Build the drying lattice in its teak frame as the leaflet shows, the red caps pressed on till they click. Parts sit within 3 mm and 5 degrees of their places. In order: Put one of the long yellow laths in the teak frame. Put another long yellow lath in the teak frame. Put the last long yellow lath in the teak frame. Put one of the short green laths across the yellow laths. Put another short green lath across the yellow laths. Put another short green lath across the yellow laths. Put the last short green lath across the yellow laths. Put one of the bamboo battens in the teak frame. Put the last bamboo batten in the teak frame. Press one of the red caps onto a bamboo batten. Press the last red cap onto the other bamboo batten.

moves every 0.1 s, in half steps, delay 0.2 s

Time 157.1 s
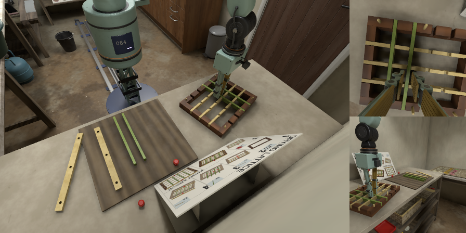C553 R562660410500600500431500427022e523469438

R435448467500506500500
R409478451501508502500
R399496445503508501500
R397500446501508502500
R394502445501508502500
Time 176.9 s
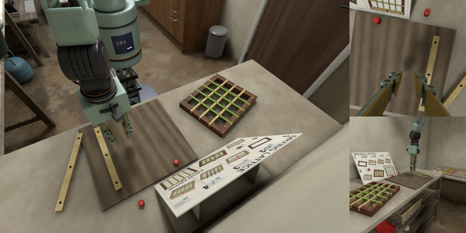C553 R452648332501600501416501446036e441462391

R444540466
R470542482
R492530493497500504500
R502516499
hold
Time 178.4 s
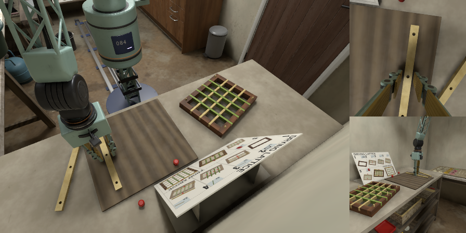C553 R437664323500600500414500450036e431476379

hold
hold
hold
hold
hold
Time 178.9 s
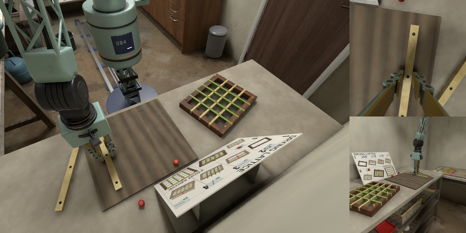C553 R437664323500600500414500450024e431476379

R500498500
R500482500
R501462502
R505434502
R516422505500504500500
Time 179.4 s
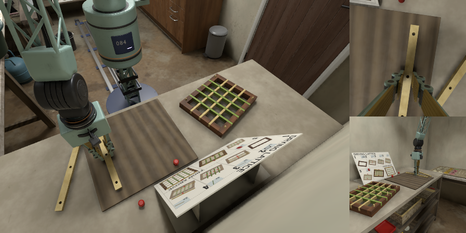C553 R437662323500600500414500450023e430475379

R545432517502512499500
R577456530503520501500
R601482537503524501500
R609494540503526501500
R610500541502526499500
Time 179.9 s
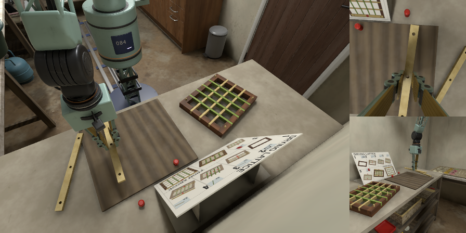C553 R448647327500600499409499459023e435463389

R610500541501526497500
R610500541501528497500
R610500541501528497500
R610500541501526497500
R611500543501526497500
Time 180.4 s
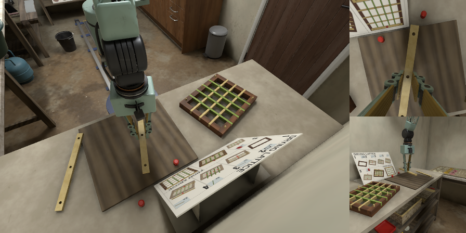C553 R476647338498600499402498482023e455461395

R609500544501528497500
R608500542501528497500
R610500541500526496500
R610500541500526496500
R610500541501526497500
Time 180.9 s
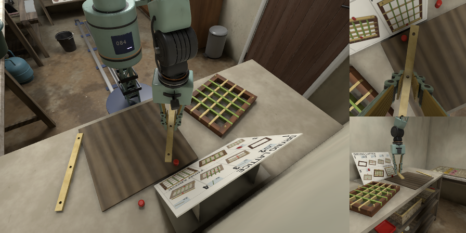C553 R504647349498600499400498507023e474462403

R609500540501526497500
R610500541503526496500
R610500541501528497500
R610500541501528497500
R610500541500526496500
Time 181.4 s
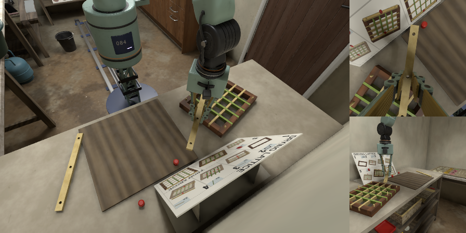C553 R533647360498600500405498530023e492464412

R610500541500526496500
R610500541500528496500
R610500541501528497500
R607502540501526497500
R604502538501524497500
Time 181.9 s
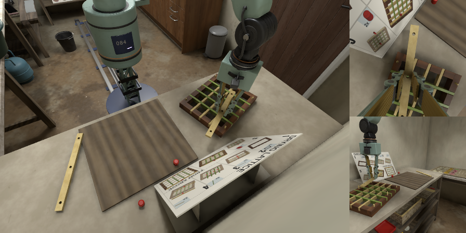C553 R561647371499600500415499553023e508469421

R595506534498522496500
R565516524498516496500
R537524514500508496500
R512518505
hold
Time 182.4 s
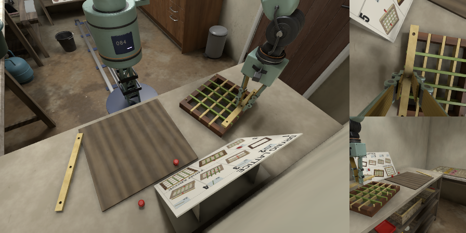C553 R583649380498600499427499568023e522477429

hold
hold
R500512500500502500500
R502522499
R502530499
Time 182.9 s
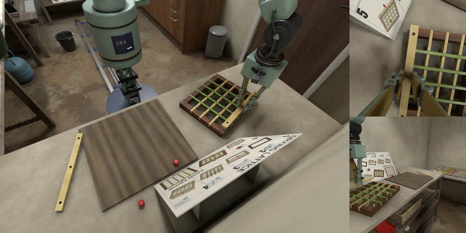C553 R584651380500600500427500568023e522478429

R500528500
R500524500
R500522500
R500514500
hold
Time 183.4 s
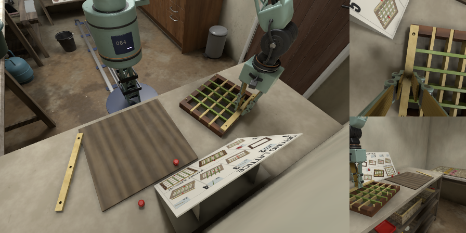C553 R584658380500600500428500569023e525482427

hold
R500504500500500500513
hold
hold
hold
hold
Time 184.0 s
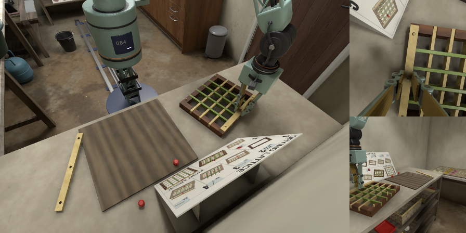C553 R584658380500600500428500569024e525483427

hold
R500490500
R500472500
R489452497
R472440490500498500500
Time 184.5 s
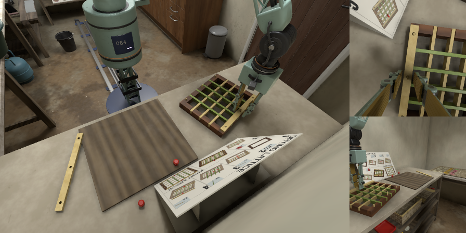C553 R584658380500600500428500569037e525483427

R445450477500492500500
R417472467500488500500
R397496459502486499500
R390502459503486501500
R389500457503486501500
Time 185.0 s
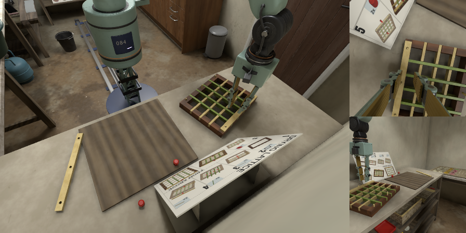C553 R571647375501600499424501564037e516472427

R390500459500486500500
R390502459500486500500
R393500460501486502500
R392500458501486502500
R392502458499486503500
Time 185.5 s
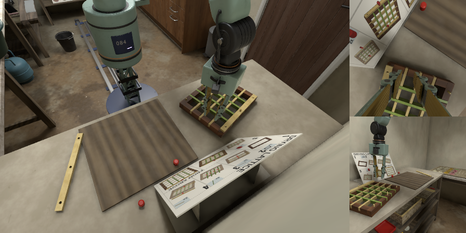C553 R543648364504600500416503554037e499466416

R392502458499486503500
R393500460499486503500
R392500458500486500500
R390500459500486500500
R392502458501486502500
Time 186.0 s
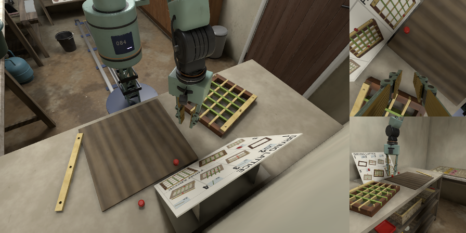C553 R515648353504600501410503543037e482463406

R392502458499486503500
R392502458498486501500
R391500460498486501500
R391500460499486503500
R393500460499486503500
